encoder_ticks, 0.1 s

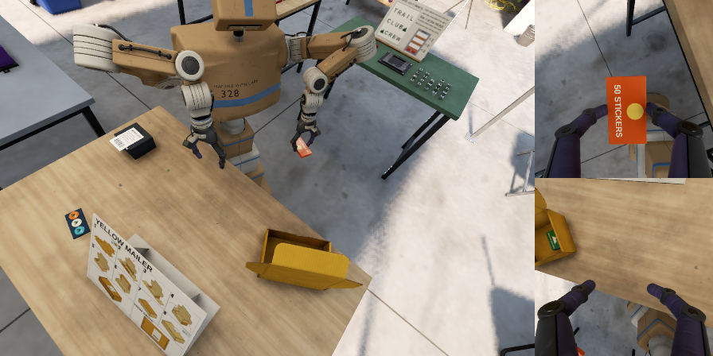R joints 146 37 -116 125 -71 28 -37, 356 -251 269, 21 1 -98, -82 -54 -18, 74, tips 0 -50 146, 0 41 143. L joints 126 20 -120 129 -60 3 -76, 348 182 135, 21 0 -98, 0 -100 0, 50, tips 0 38 146, 0 -29 146. Torso joints 472. Base. Camera 829 -396 952, -41 36 -84, 47 87 15
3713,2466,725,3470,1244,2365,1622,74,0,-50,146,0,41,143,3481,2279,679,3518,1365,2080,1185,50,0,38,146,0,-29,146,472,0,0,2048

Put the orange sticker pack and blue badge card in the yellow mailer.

3740,2500,709,3441,1205,2389,1725,66,0,-42,142,0,40,141,3482,2279,680,3518,1365,2082,1185,35,0,21,143,0,-3,137,472,0,0,2048
